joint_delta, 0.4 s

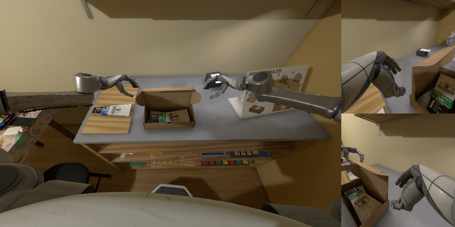R joints 57 67 -77 93 -34 19 144, 644 -161 1032, -7 57 -82, 85 46 25, 48, tips 13 19 134, 25 83 136, 7 83 135, -11 84 131. L joints 51 80 -81 106 4 3 111, 632 267 1020, 7 -57 -82, -95 22 -24, 49, tips 13 -18 134, 25 -84 136, 6 -84 135, -11 -84 131. Torso joints 801. Base. Head 5 53. Camera 129 7 1491, 60 5 -80, 9 -100 0

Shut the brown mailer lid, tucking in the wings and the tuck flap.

R538411475401507508496499t500501500i500499500m500499500r500500500 L495463508494496469493500t500500500i500500500m500500500r500500500 B500500500 E501500
